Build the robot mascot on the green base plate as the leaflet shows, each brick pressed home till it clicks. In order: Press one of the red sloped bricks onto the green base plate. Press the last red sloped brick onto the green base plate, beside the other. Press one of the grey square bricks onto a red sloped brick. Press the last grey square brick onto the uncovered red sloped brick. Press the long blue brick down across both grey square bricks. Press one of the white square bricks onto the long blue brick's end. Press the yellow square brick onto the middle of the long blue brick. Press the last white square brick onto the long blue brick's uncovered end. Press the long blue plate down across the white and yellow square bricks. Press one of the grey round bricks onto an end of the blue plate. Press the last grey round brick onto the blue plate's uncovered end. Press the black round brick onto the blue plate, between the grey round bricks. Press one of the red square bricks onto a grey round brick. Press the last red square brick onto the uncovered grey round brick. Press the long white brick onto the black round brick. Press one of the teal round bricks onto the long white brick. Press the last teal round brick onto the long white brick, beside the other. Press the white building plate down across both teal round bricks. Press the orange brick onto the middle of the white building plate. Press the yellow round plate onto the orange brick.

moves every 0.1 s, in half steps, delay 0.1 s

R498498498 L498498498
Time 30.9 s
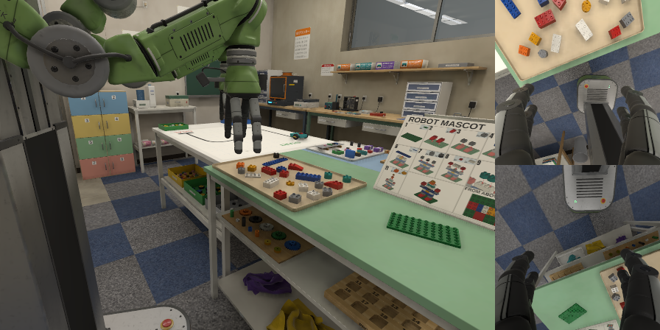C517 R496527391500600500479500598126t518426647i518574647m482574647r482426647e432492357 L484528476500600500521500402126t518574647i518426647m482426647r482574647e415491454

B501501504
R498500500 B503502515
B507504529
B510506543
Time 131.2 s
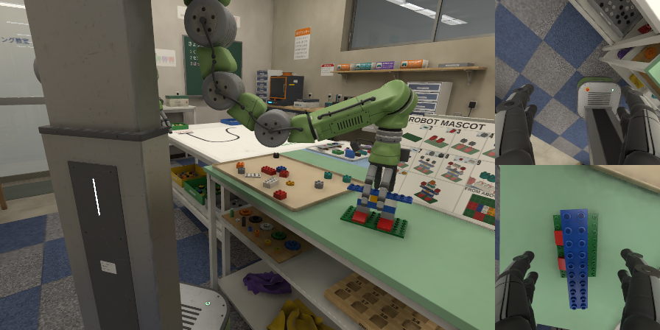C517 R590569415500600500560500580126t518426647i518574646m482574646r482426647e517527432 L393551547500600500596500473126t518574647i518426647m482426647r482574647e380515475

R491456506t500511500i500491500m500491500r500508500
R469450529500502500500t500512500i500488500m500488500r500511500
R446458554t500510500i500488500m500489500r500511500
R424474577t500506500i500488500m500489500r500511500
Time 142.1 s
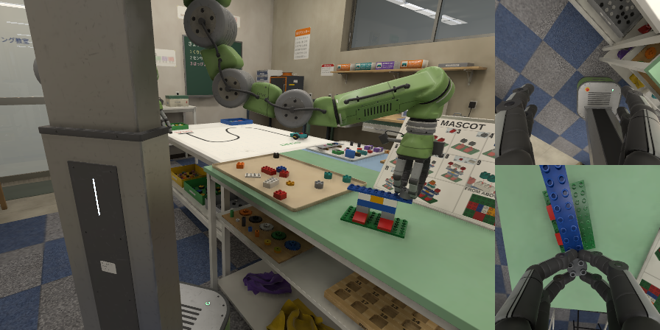C517 R603562406500600499573501568000t520493645i518508646m482510645r482489646e530513427 L393551547500600500596500473126t518574647i518426647m482426647r482574647e380515475

R494508499t498504498i500489496m500492497r500512495
R493514497t498505498i500488495m500491496r500514495
R493520497500500502500t498506498i500487494m500489496r500515494
R492524500501500504500
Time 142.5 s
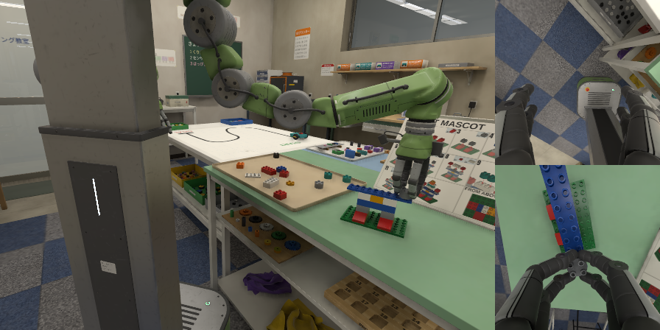C517 R603563406500600499573500568000t520494645i518509646m482510645r482490646e530514427 L393551547500600500596500473126t518574647i518426647m482426647r482574647e380515475

R492524500i500486494
R492524500
Rt499505498i500487495
R494514499t499498499i500494497m500496498r500506497
R496504499500500502500t499486501i500509500m500509501r500492500
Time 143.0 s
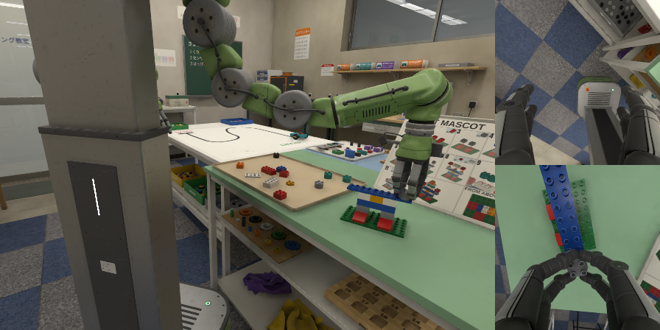C517 R603563406500600499573500568000t520494645i518509646m482510645r482490646e530514427 L392551547500600500596500473126t518574647i518426647m482426647r482574647e380515475

R498500498t499479502i500519501m500518502r500482501
R498496498t499478502i500521501m500520502r500481501
R498492498t499485501i500517501r500485501
Rt499495500i500506500m500505500r500494500
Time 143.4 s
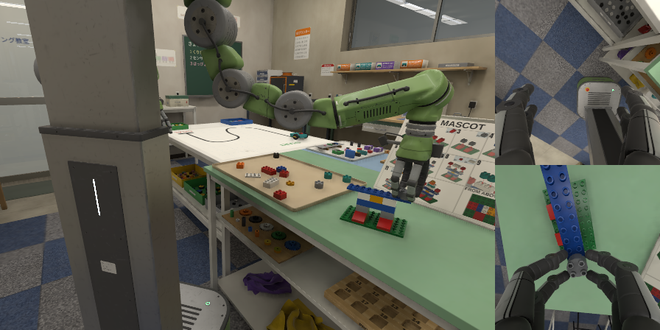C517 R603564406499600500573501568032t519475646i518523647m482524647r482476647e530514427 L393551547500600500596500473126t518574647i518426647m482426647r482574647e381515475

Rr500499500
Rt500502500
R498496500
R496480503
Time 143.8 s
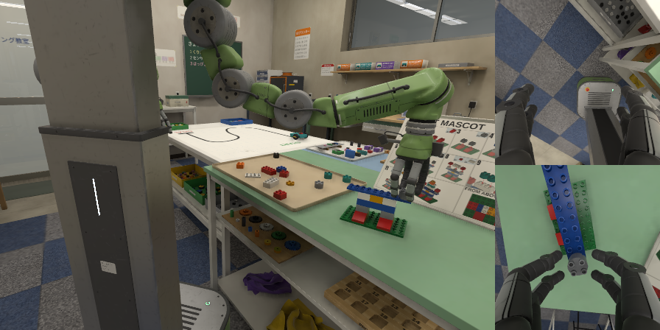C517 R602563406499600500573501568043t518470647i518530647m482530647r482471647e530514427 L393551547500600500596500473126t518574647i518426647m482426647r482574647e380515475

R494464509
R480458533500502500500
R465466560
R454480585500504500500
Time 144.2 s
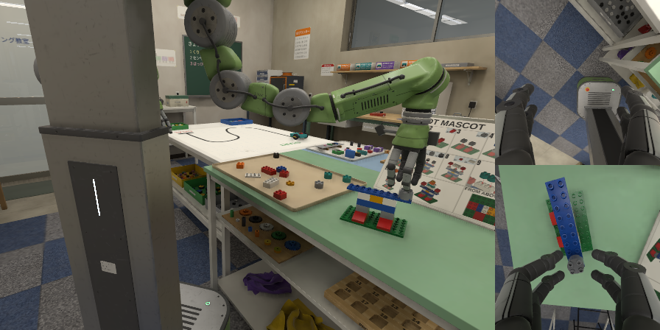C517 R600556411500600499574501568042t518471647i518530647m482529647r482471647e528512428 L393551547500600500596500473126t518574647i518426647m482426647r482574647e380515475

R445492601500506500500
R441498610502506502500
R441500610502506502500
R443506608500504502500
